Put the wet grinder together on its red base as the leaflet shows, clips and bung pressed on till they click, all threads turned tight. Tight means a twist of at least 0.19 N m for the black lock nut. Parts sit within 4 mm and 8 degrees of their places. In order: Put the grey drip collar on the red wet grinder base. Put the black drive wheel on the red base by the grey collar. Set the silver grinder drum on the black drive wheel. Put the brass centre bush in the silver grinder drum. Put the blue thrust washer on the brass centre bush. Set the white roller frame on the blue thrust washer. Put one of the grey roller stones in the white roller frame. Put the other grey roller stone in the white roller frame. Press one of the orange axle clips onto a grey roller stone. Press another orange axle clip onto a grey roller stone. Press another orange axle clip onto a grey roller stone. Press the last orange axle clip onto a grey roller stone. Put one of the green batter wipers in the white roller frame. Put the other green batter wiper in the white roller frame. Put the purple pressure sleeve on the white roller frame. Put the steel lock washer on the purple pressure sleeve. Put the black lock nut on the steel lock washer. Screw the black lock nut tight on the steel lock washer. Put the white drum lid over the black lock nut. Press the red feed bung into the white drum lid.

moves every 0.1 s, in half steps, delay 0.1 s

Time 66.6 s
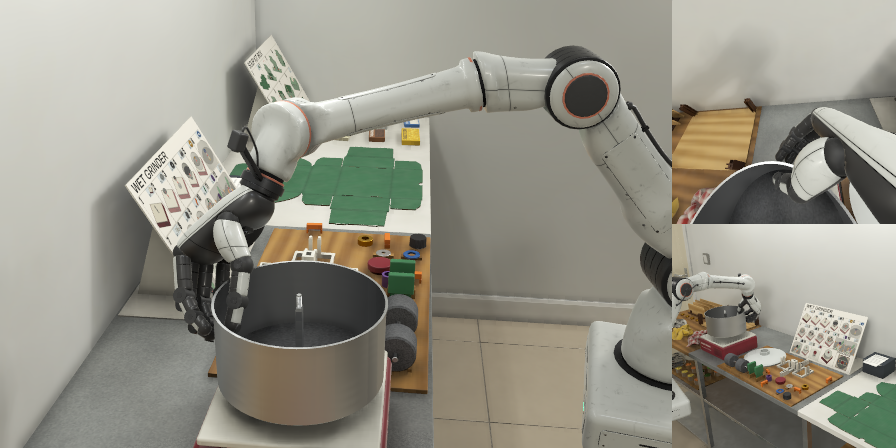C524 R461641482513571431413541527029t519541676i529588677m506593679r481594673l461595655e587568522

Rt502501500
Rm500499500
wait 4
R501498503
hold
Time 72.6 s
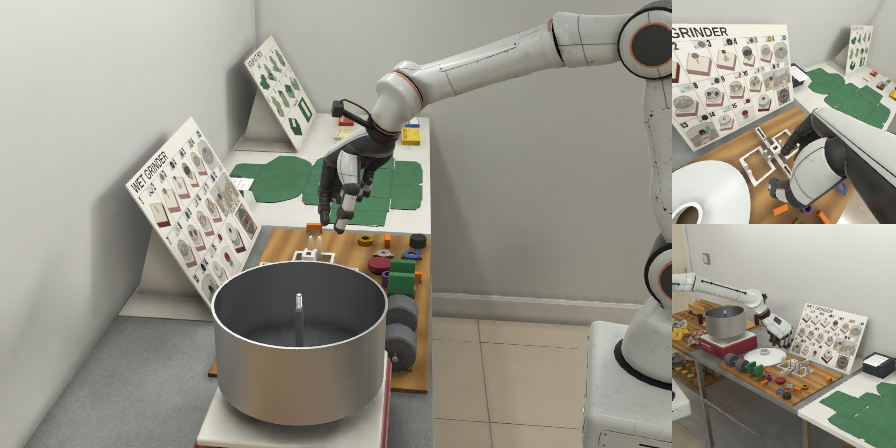C524 R503653597480594474463517591027t521533676i522600678m509562606r486557594l470556585e617554536

R534532593514520498500
R536534594514520498500
R534536593514520498500
R534540593514520498500
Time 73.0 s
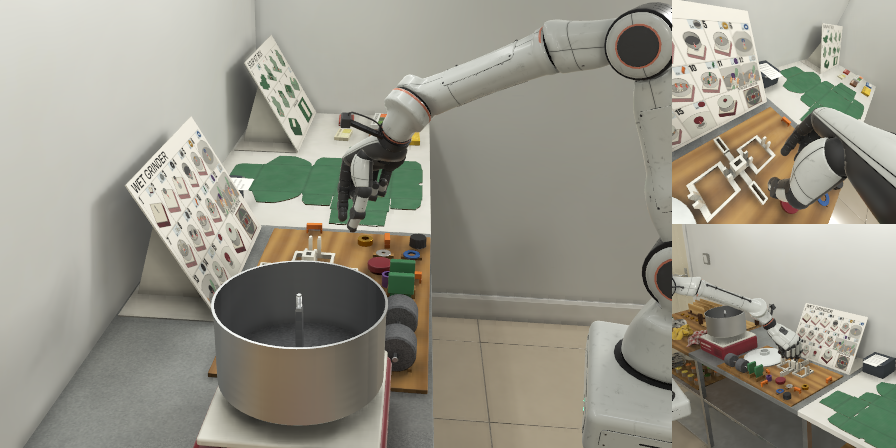C524 R511661618478597485477510597027t521533676i522600678m509562606r486557594l470556585e614556541

R531540589513518500500
R531542585513518500500
R527542574512516499500
R517534550509512500500
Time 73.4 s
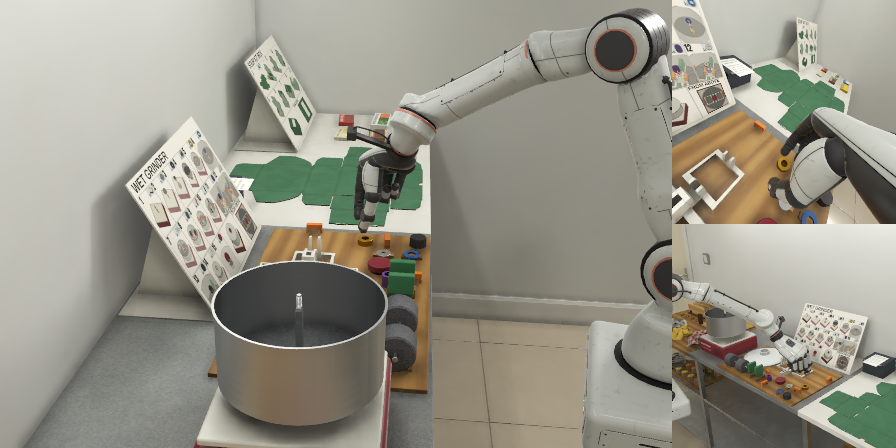C524 R518670637478597495490502599027t521533676i522600678m509562606r486557594l470556585e610559549

R510526527
R504512511504504500500
R501502503503502499500
hold
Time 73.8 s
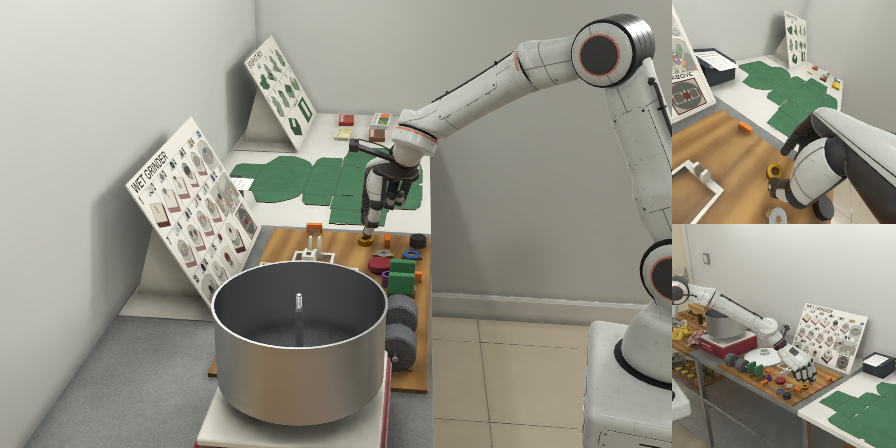C524 R520675643478598499494500600027t521533676i522600678m509562606r486557594l470556585e608561551

hold
R501498498
hold
hold
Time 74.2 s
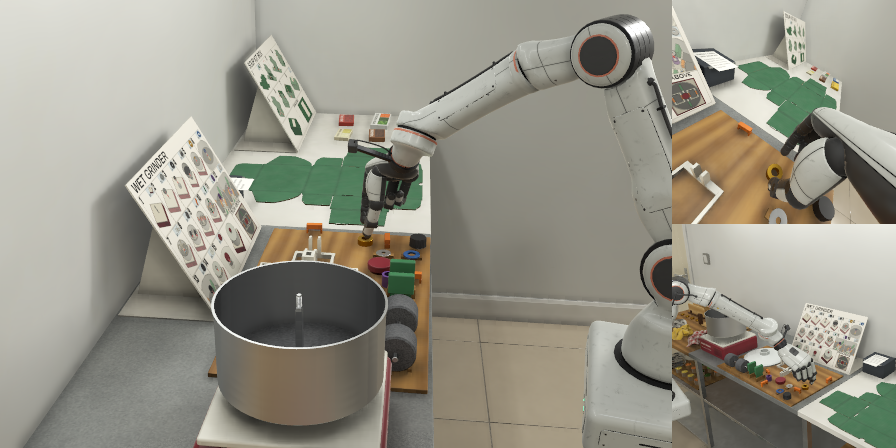C524 R520675643478598500494499600027t521533676i522600678m509562606r486557594l470556585e608561551

R500500496
hold
R501498498
hold
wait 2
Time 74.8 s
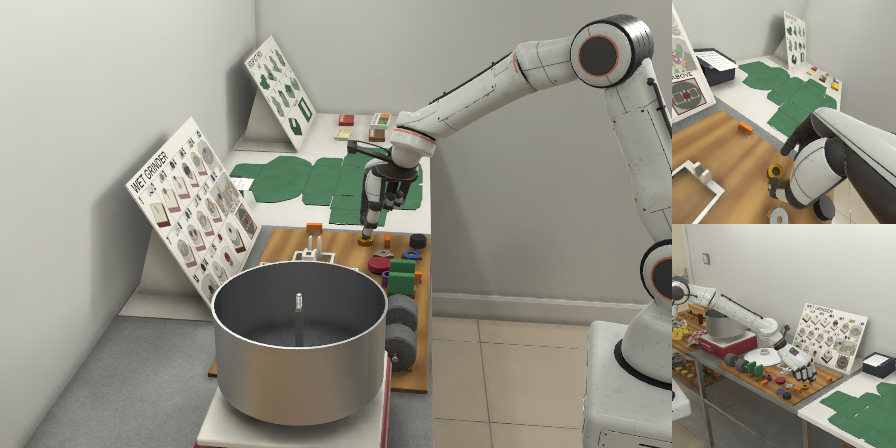C524 R520675642478598500494499600027t521533676i522600678m509562606r486557594l470556585e608561551

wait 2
R503508499
R503518499
R503526499
R501526498
R503524499
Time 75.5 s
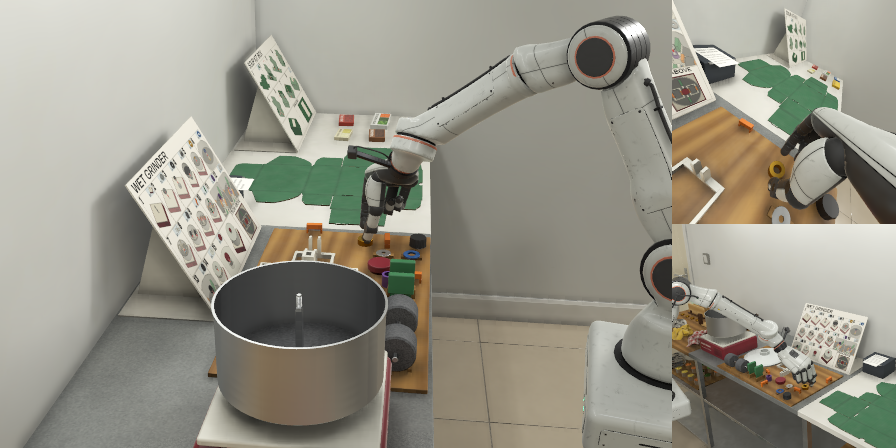C524 R520680642479598499494499600027t521533676i522600678m509562606r486557594l470556585e606562552

R502514501
hold
R501500498
hold
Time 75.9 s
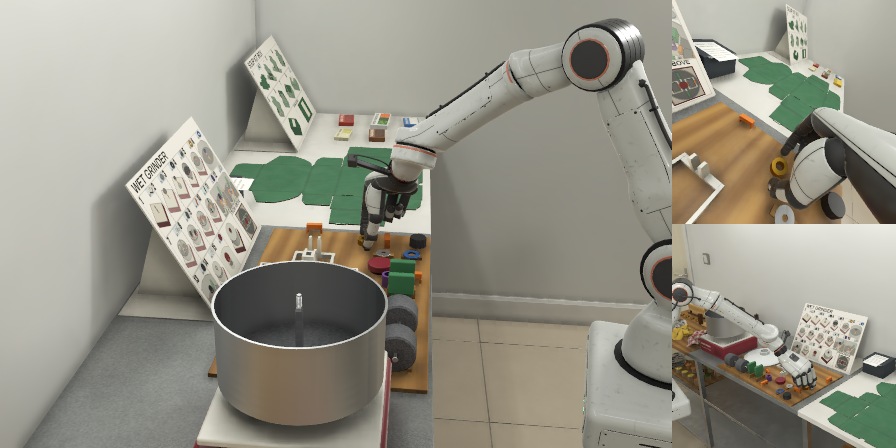C524 R520683642478598499494499600027t521533676i522600678m509562606r486557594l470556585e605563553

hold
Rt500502500i500498500
Rt500504500i500496500
hold
Rt500504500i500496500
Rt500504500i500496500
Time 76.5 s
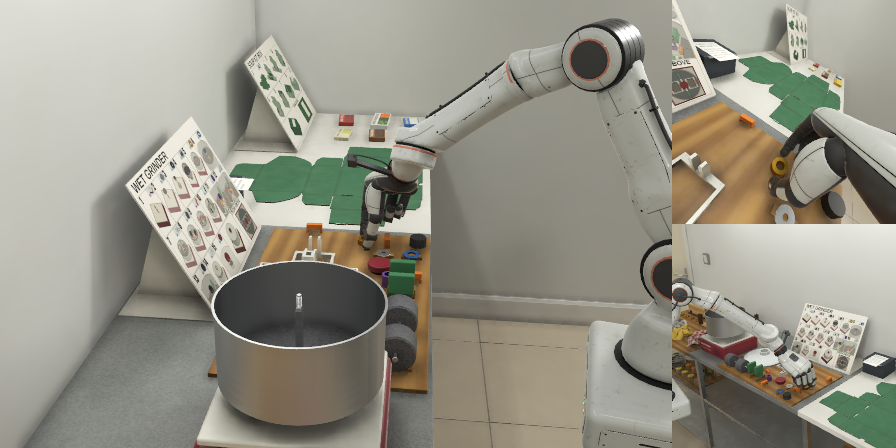C524 R520683642478598499494500600023t521535676i522597678m509562605r486557594l470556585e605563553

Rt500504500i500496500
Rt500504500i500496500
Rt500504500i500496500
Rt500505500i500496500
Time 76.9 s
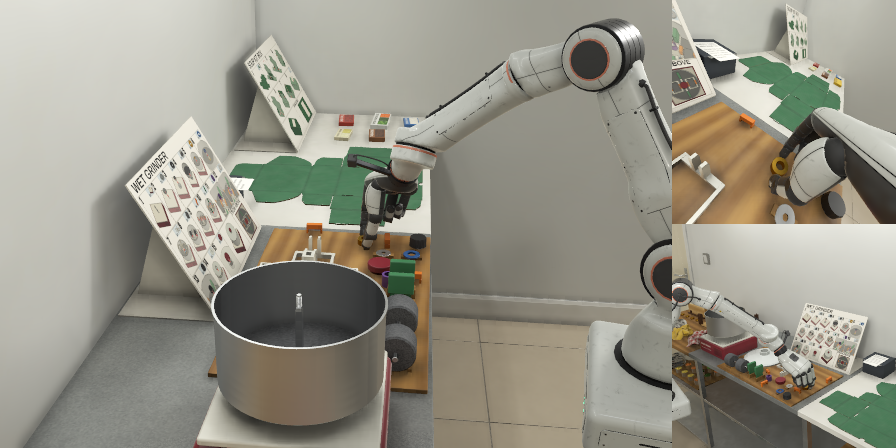C524 R520683642478598499494500600018t522538677i522592678m509562605r486557594l470556585e605563553

Rt500505500i500495500
Rt499506500i499500500
Rt500504499i500497499r500500499l500500499
Rt500507498i501493498m500500497r500501497l500500497
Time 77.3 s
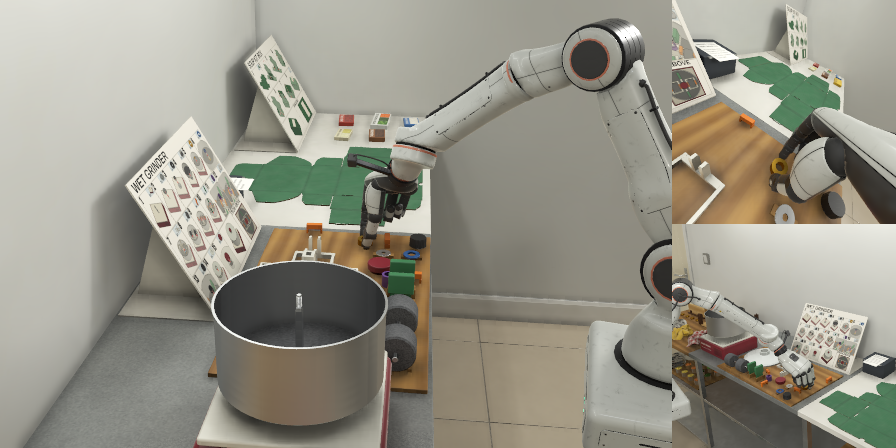C524 R520682642478598499494500600015t522540677i522591678m509562605r486557594l470556585e605563553

Rt500510497i501489497m500499495r500500496l501500496
Rr500500496l501501496
Rt500511497m500500495r500500496l501501496
Rm500500495r500500496l501501496
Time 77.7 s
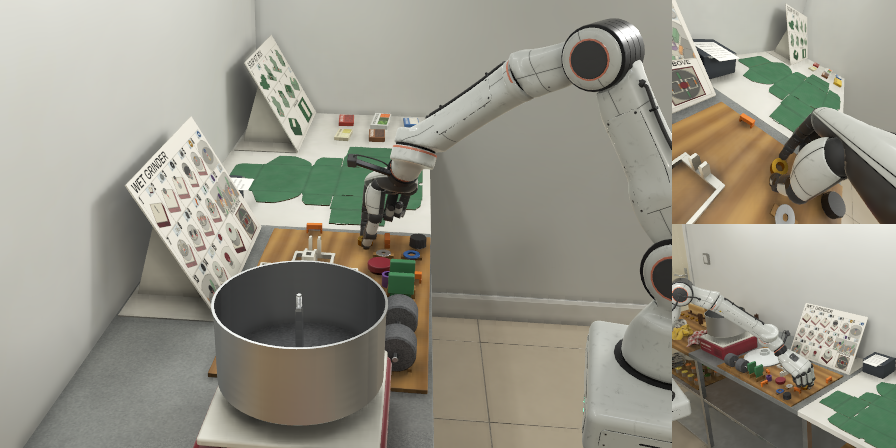C524 R520683642478598499494500600014t522540677i522589678m509561600r486557589l470557580e605563553

Rm500500496r500501496l500501497
Rm500500496r500501496l500501497
R502498501m500500496r500501496l500501497
R503484499m500500496r499501496l500501497
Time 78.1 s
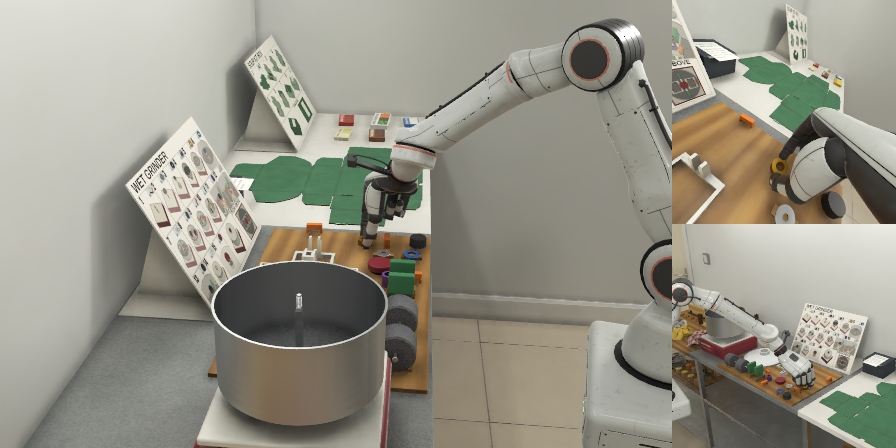C524 R520683642479598499494499600014t522541676i522589678m509562594r486558584l470558575e605563553

R502466496m500501496l500501497
R497442477502496501500t500509498r499502498
R494430455500490500500t500508498i501492498m500502498r500502498
R491430434500486500500t500507499i501493499r500502499
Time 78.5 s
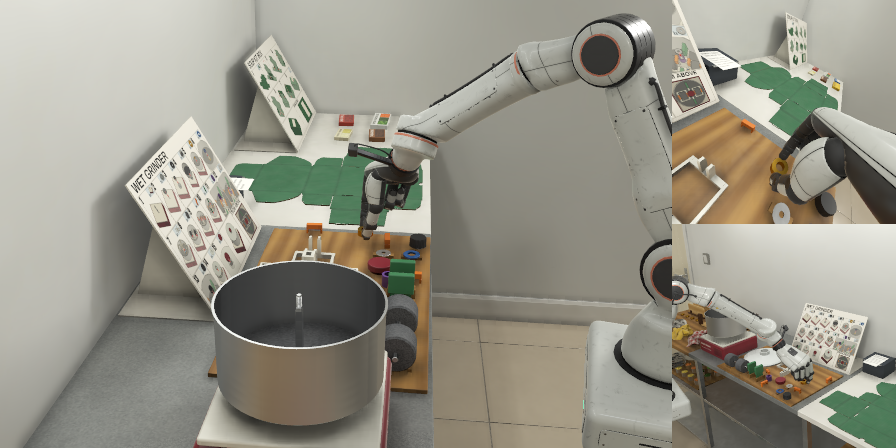C524 R519672637478598499491499600014t522541676i522589678m510563590r486560580l469559573e610559547

R487438419500482500500t500509498i501492498
R486446410498480499500i502491497
R486452406498480499500t500510498i502489497m500500499
R485458405498478499500r500501499
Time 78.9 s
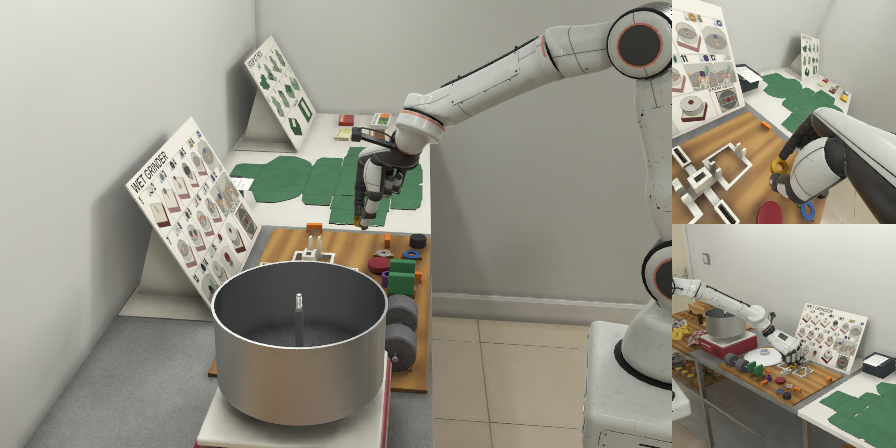C524 R516660619478598497478498597015t522541677i522589678m510564589r486560580l469559572e619554537

R485460403496478498500i501490498
R485462403496478498500
R484464402498478499500
R484464400498478499500
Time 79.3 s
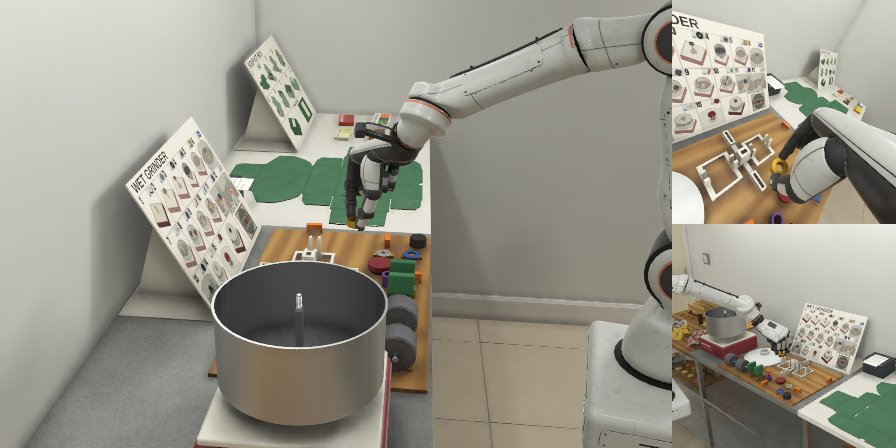C524 R511651598480598494462497593015t522541677i522589678m510564589r486561579l469559572e627551529

R485464403496478500500
R484462402496478500500
R484464402496478498500
R484464400498478499500
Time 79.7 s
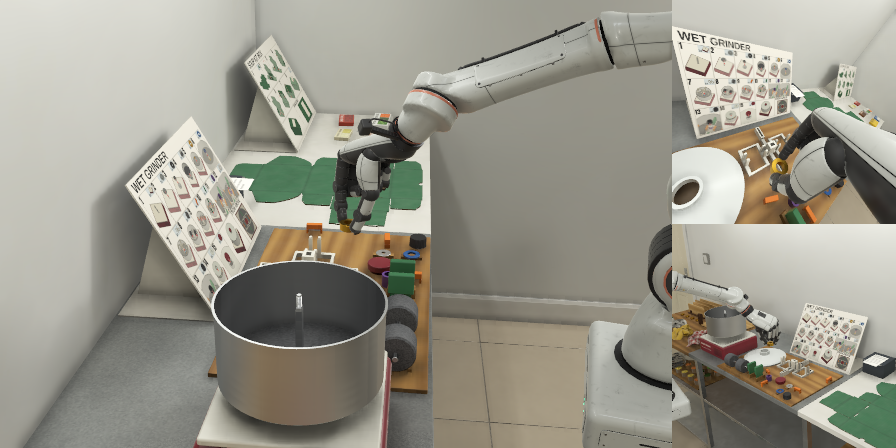C524 R507644576481598491448498586015t522541677i522589678m510564589r486561579l469559572e634550524

R486464401497478501500
R485464403496478500500
R484464402496478498500
R482464401496478498500
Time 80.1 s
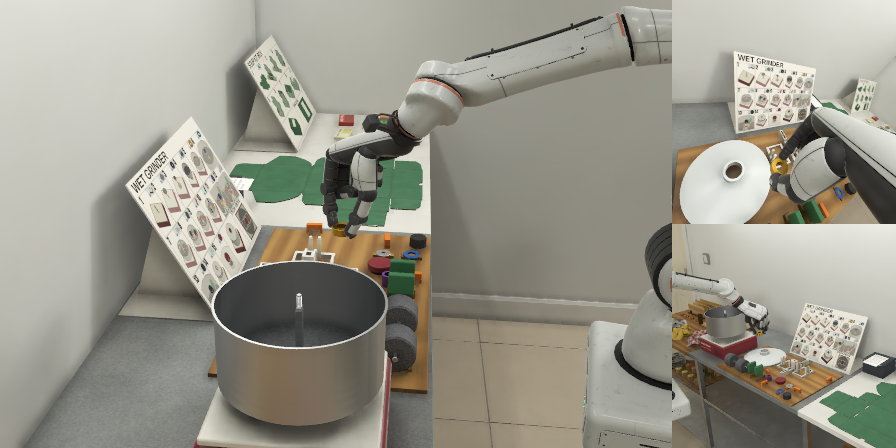C524 R504636555483598488436498576015t522541677i522589678m510564589r486561579l469559572e639550522

R484462402497478501500
R484462402497476501500
R485464403496478498500
R483464404496478498500
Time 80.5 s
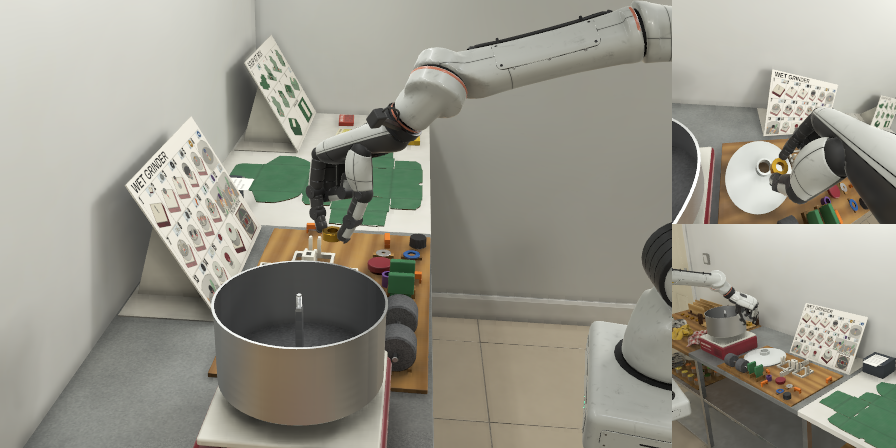C524 R500628533486598486424498565015t522541677i522589678m510564589r486561579l469559572e640550522

R483464404497478501500
R484464402497478501500
R484464400497478501500
R484466402496478498500
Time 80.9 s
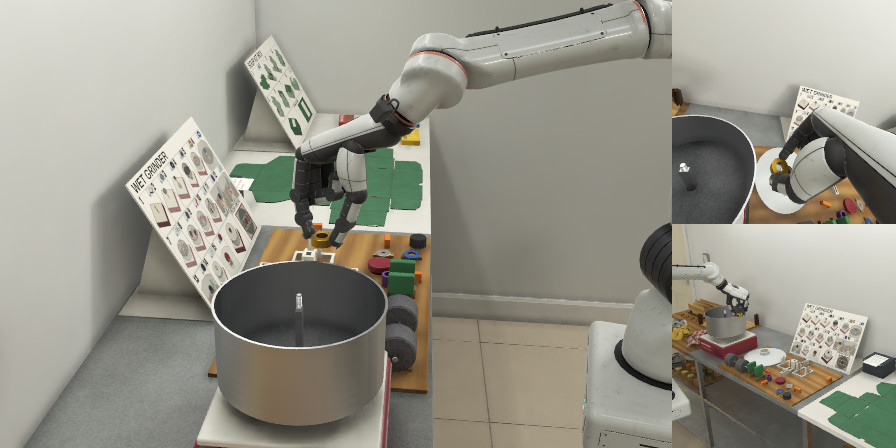C524 R496620512488598484415498552015t522541677i522589678m510564589r486561579l469559572e637550522

R482468401496476498500
R483472399497476501500
R484480400497478501500
R485496409497480501500
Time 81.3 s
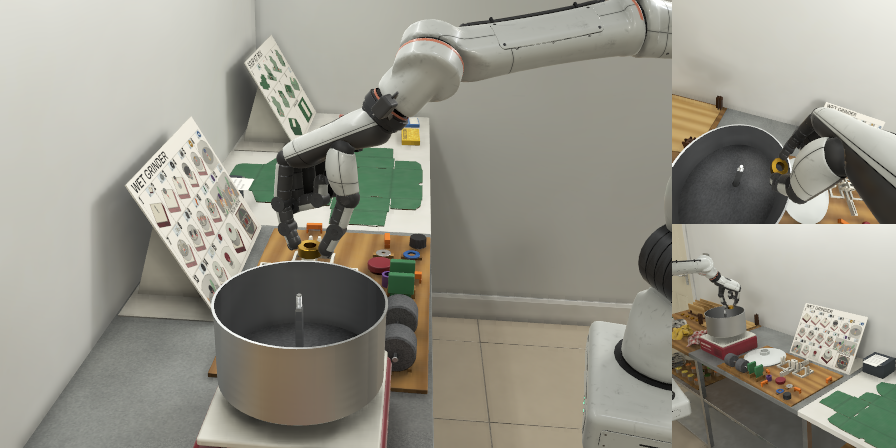C524 R492615489491598482407499537015t522541677i522589678m510564589r486561579l469559572e630550519

R487512423497484501500
R492522450497488501500
R498522479
R502514496
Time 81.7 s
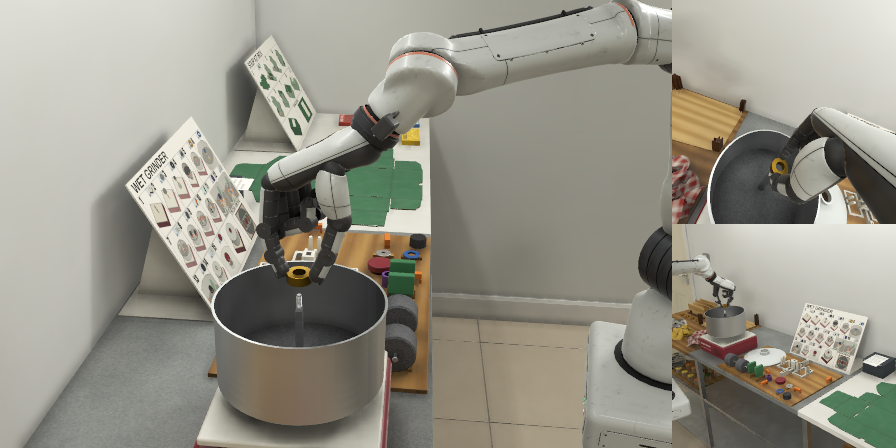C524 R489619478493598481404499529015t522541677i522589678m510564589r486561579l469559572e626551517

R502504501
hold
R501498503498500499500
hold
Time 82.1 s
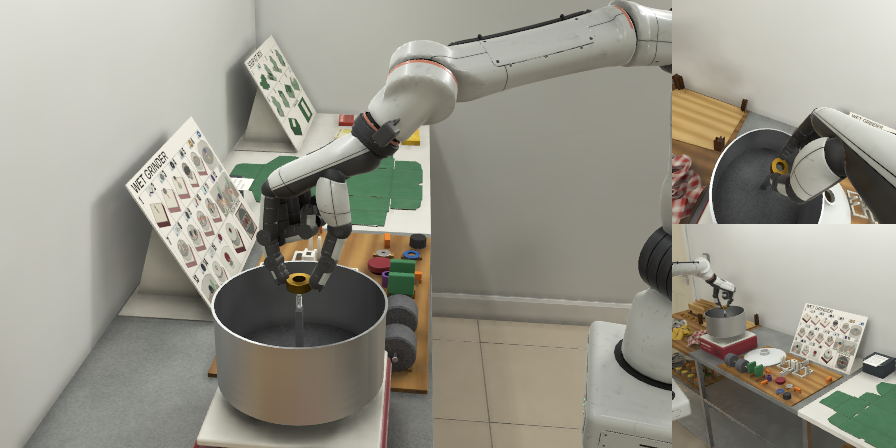C524 R489620478493598480404499529015t522541677i522589678m510564589r486561579l469559572e626551517

hold
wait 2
R503498503
R504498506
hold
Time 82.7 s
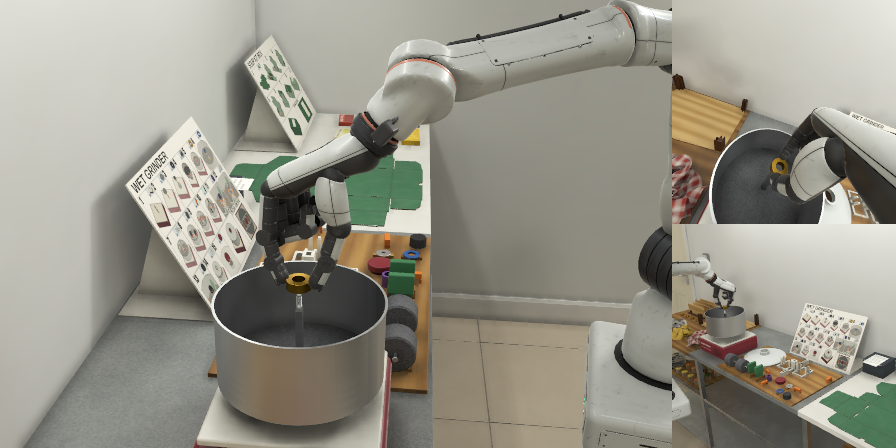C524 R489620478493598480404499529015t522541677i522589678m510564589r486561579l469559572e626551517

hold
hold
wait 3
R503498503487500499500
R501500507477500498500
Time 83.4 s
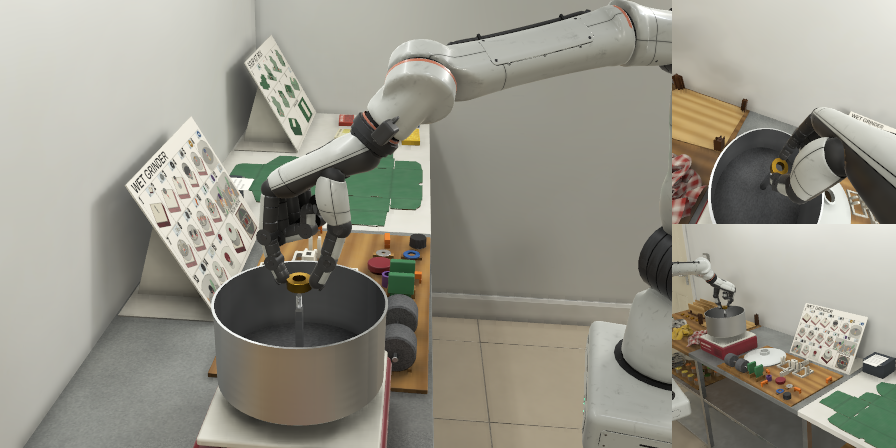C524 R489620478494597477404501529015t522541677i522589678m510564589r486561579l469559572e626551518

R500508509483500499500
R503516503
R503526499
R502528501
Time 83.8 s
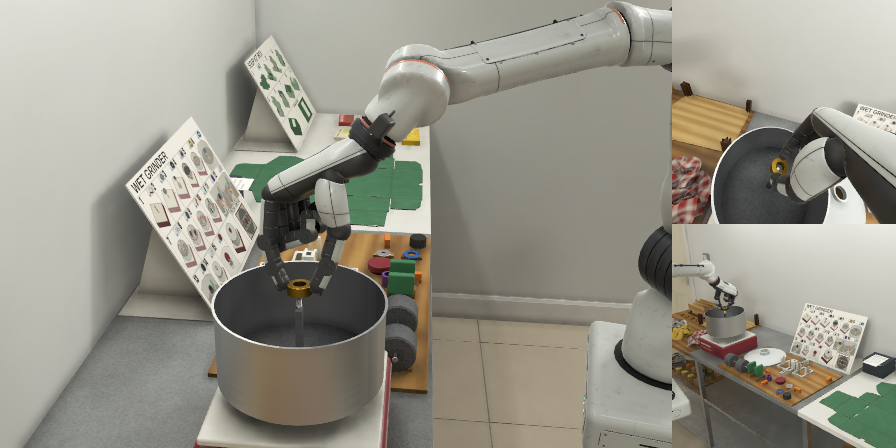C524 R489624478494595469404504529015t522541677i522589678m510564589r486561579l469559572e626551518

R503526503
R503518503
R502508501
hold
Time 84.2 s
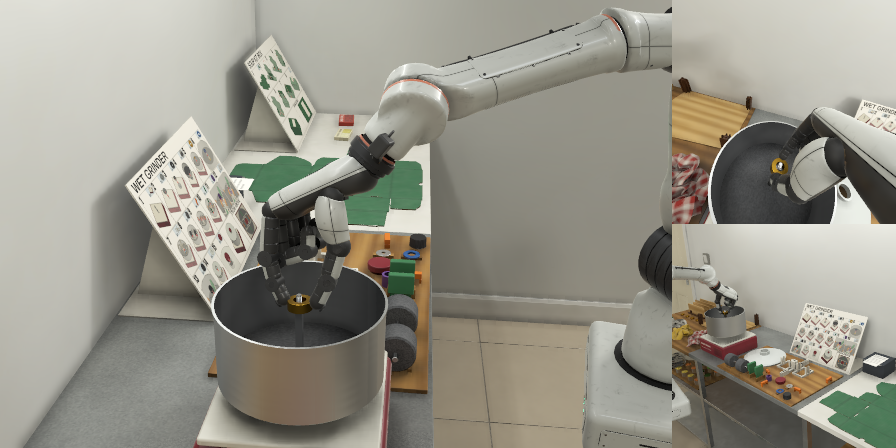C524 R489628478494595469404504529015t521541677i522589678m510564589r486561579l469559572e626551518

hold
hold
R504510502502500501500
R504524502504500502500
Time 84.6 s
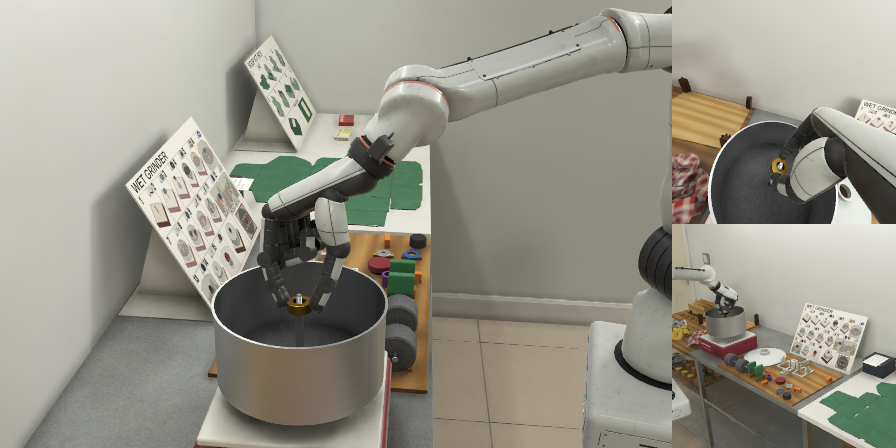C524 R489629478494595470404503529015t521541677i522589678m510564589r486561579l469559572e626551518

R503540499506500501500
R503548499508500502500
R503554499508500502500
R502554501508500502500
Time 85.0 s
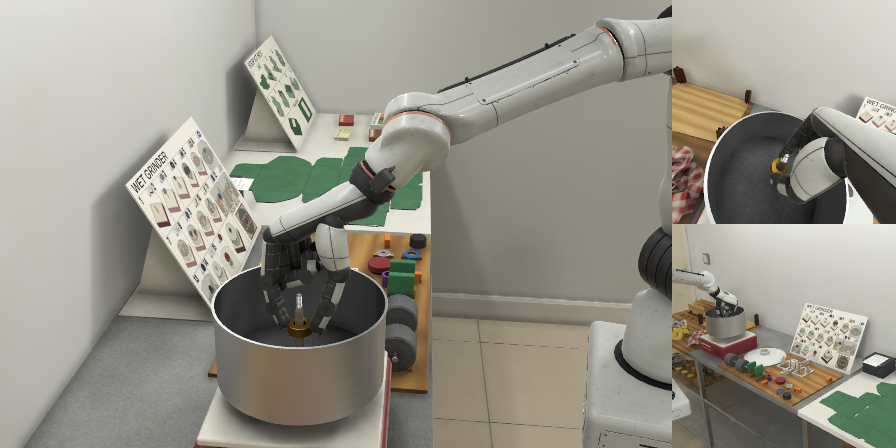C524 R490640478494597475404501529014t521541677i522589678m510564589r486561579l469559572e623551517

R502550501506500501500
R503540499505500503500
R502526501504500502500
R502514501
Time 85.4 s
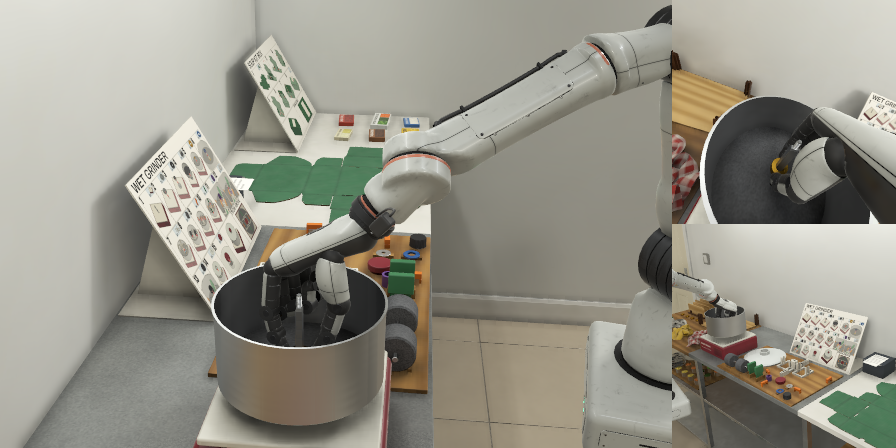C524 R489649478493598479404499529014t521541677i522589678m510564589r486561579l469559572e620552516

hold
hold
hold
R501500503t501507499i501492498
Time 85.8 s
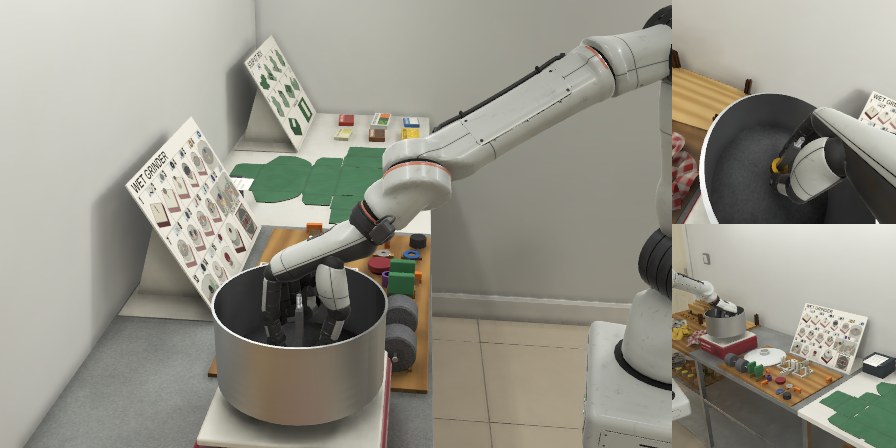C524 R489650478493598480404499529014t521541677i522589678m510564589r486561579l469559572e620552516

Rt500502499i500497499
Rt500499500i500501500
Rt500499500i500502500
R504498502t500499500i500502500
Rt500498500i500502500
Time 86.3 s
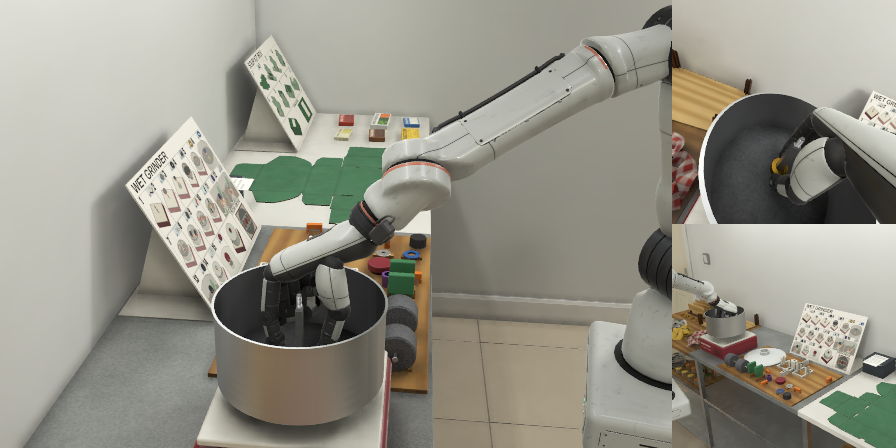C524 R489650478493598480404499529017t522539677i522592678m510564589r486561579l469559572e620552516

Rt500494500i500507500m500499502r500499502l500499502
Rt500491500i500508500m500500503r500500505
Rt500491500m499498512r500498505l501497507
Rt500494500i500502500m499499513r500497509l501498505
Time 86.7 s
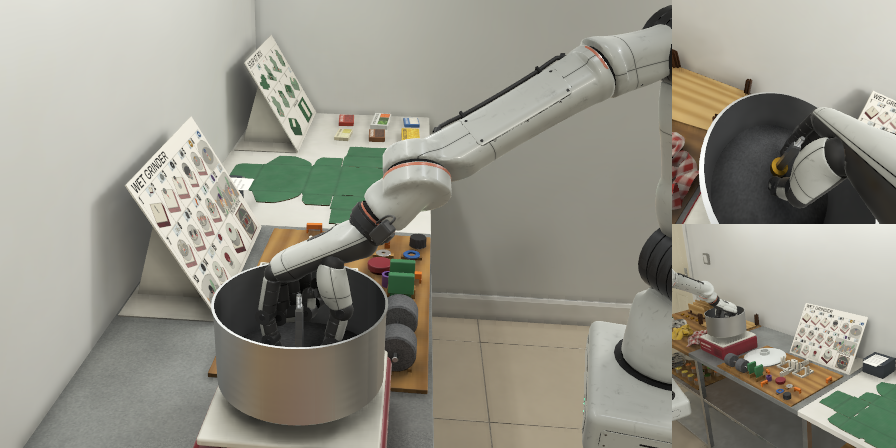C524 R490650478493598480404499529029t521531677i522600678m509562594r486560584l469557576e620552516

hold
Rm500500503r499501505l500500502
Rm500500503r500500503l500500502
Rt499500500r500500503l500500502
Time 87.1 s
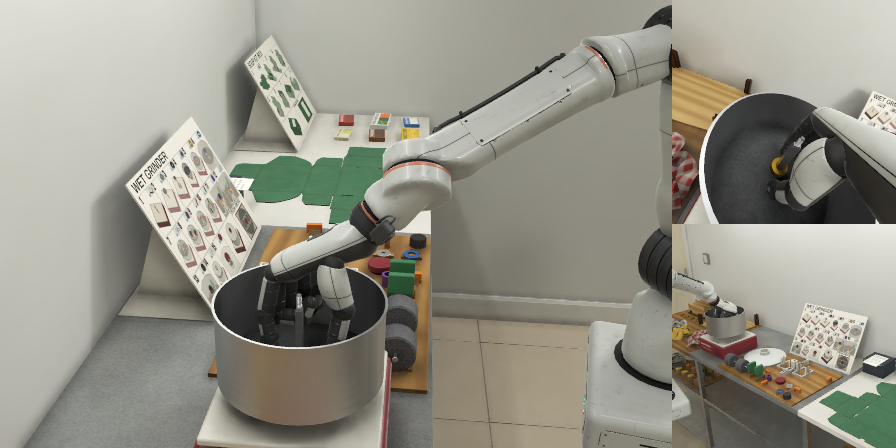C524 R490650478493598480404499529031t521529677i522600678m509561604r486558592l469556581e620552516

Rt500501500r500499502l501500502
Rt500502500l501500502
R502488501l501500502
R502472501t500502500l500500502
R501452503t500503500
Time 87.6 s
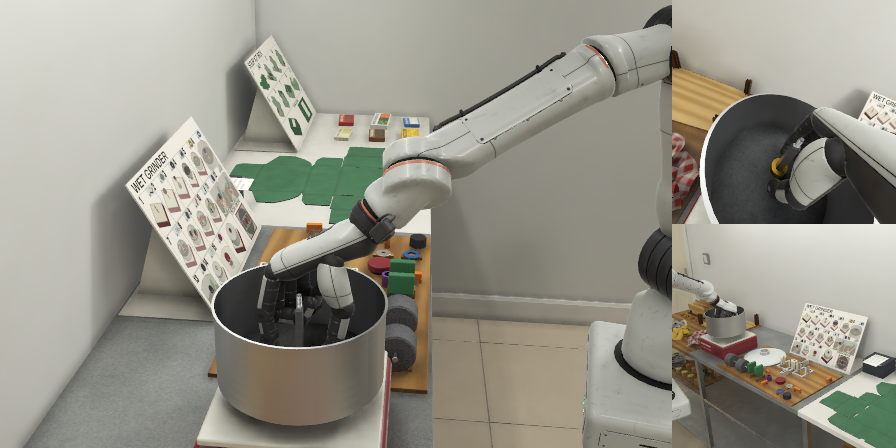C524 R489648478493598480404499529029t522531677i522600678m509561605r486557594l470556583e621552516

R501438503l500499501
R502432501
R502436501
R504452502
